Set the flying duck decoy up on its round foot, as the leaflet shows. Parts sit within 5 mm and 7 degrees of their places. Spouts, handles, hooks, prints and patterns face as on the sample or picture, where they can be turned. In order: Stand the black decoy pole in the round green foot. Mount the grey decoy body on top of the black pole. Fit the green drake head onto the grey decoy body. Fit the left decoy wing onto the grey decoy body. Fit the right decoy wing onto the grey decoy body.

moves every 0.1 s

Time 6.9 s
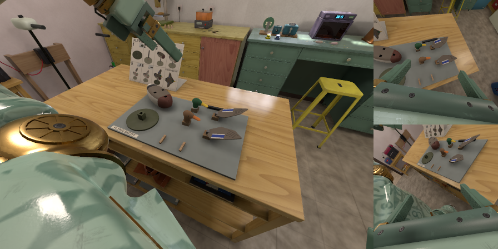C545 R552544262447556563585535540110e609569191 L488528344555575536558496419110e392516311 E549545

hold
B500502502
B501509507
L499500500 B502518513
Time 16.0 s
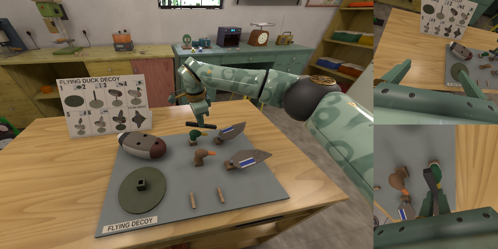C540 R513589357515599504478499598012e566536316 L400529280499575566600496506110e376517182 E491540

R457485457494501527500
R456486457494501528500
R456488456493501529500
R456489456493501529500
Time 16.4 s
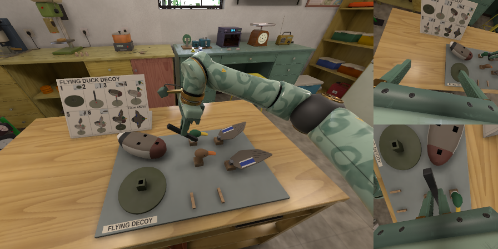C540 R495583339475597496480498598012e574547315 L400529280499575566600496506110e376517182 E491540

R455491456493501529500e504550491
R456493456493501530500
R456496456493501531500
R457499456493501531500
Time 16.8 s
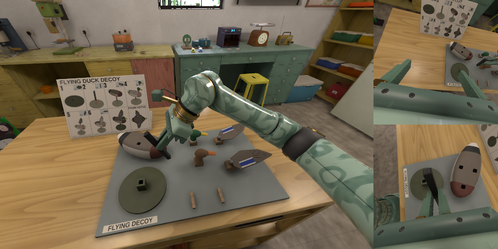C540 R476581321438577489481499598012e574568310 L400530280499575566600496506110e376518182 E491540

R461505460494501529500
R469511467495501525500
R482513480496501515500
R494510492498500506500
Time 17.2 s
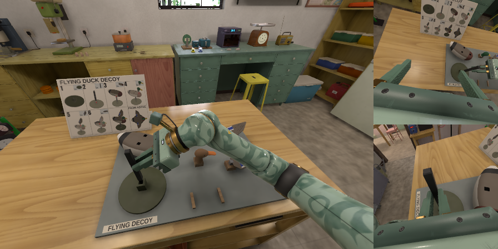C540 R463585308416551485483500599012e572590299 L400530280499575566600496506110e376517182 E491540

R499505499
R500502500500500500500
hold
hold
hold
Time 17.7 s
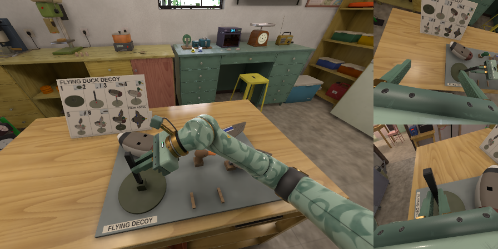C540 R463586307415550485483500598012e572591298 L400530280499575566600496507110e376517182 E491540

R501502500
R501504500
R501505500
R501505500
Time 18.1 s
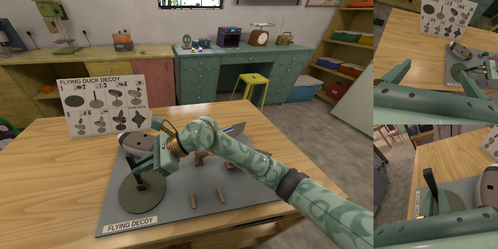C540 R463588308415550485483500598012e572591297 L400530280499575566600496507110e376517182 E491540

R500505500e499505496
R500505500
R500505500
R500506500
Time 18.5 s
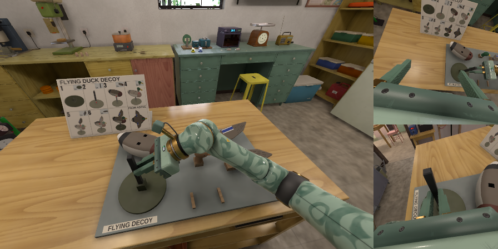C540 R463590308415550485483500598012e572593296 L400530280499575566600496507110e376517182 E491540

R500505500
R500504499
R501504499
R500505499
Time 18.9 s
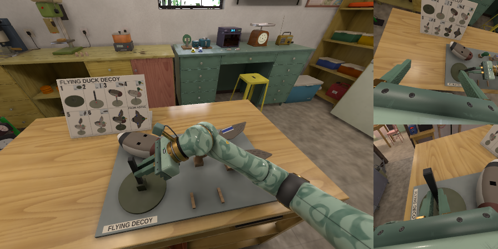C540 R463592308415550485483500598012e572594295 L400530280499575566600496507110e376517182 E491540

R500505499
R500505499
R500505499
R500505499
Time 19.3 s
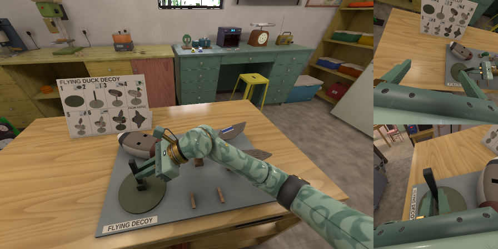C540 R463595308415550485483500598012e573595294 L400530280499575566600496507110e376517182 E491540

R500505499
R500505499
R500505499
R500504499
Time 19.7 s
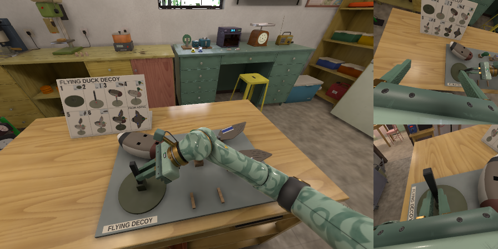C540 R463597308415550485483500598012e573596293 L400530280499575566600496507110e376517182 E491540

hold
R500501499
hold
hold
R500499500500500500500
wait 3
R500500499500500500518
